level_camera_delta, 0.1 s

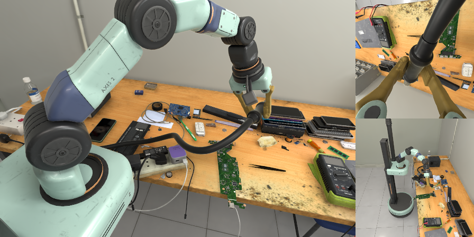R 223 311 440, 45 89 4, -79 37 50, 25. Camera 539, 2 61 79, 100 -4 0

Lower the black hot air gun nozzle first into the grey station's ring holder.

R479489517491482499475
